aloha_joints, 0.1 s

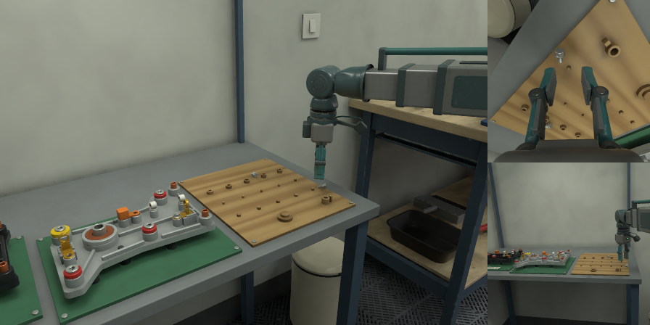R joints 68 87 53 53 0 -87 -25, 260 -524 59, 1 1 -100, 68 73 1, 33. Torso joints 657. Base. Camera 916 139 464, -50 -78 -38, -84 55 -1
[1.193, 1.513, 0.053, 0.053, 0.007, -1.518, -0.443, 0.35, 0.657, 0.000, 0.000, 0.000]

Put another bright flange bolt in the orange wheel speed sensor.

[1.223, 1.502, 0.050, 0.050, 0.002, -1.507, -0.448, 0.35, 0.657, 0.000, 0.000, 0.000]
